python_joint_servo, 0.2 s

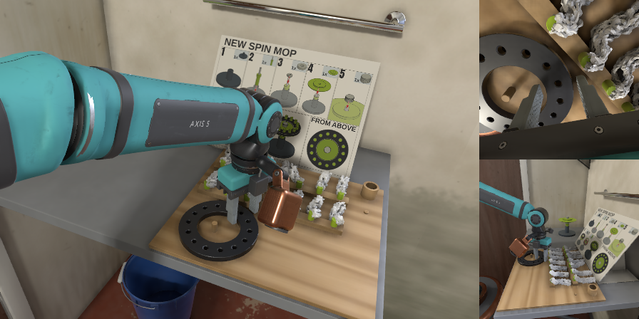R joints 19 0 111 0 68 106, 609 -184 29, 0 0 -100, 82 -57 0, 48. Camera 53 -305 545, 80 20 -56, 28 -96 7
arm.servo_j([0.325, 0.006, 1.940, 0.004, 1.190, 1.851])
arm.gripper.move(0.048)

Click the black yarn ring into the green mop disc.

arm.servo_j([0.325, 0.006, 1.941, 0.004, 1.191, 1.851])
arm.gripper.move(0.008)
